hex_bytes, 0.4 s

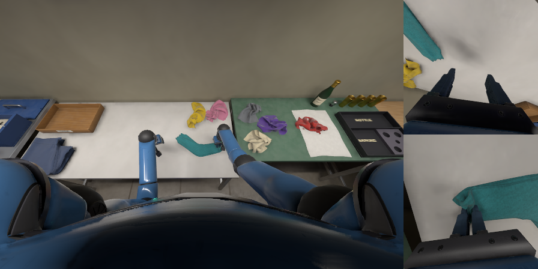R 127 934 443, -4 100 -1, -97 -4 -25, 12. L -294 788 389, -12 94 32, -94 0 -34, 70. Base. Head 0 60. Camera 950, 0 87 50, 100 0 0

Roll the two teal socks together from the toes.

806844801800800800EC180080080080080080041A800800800800800
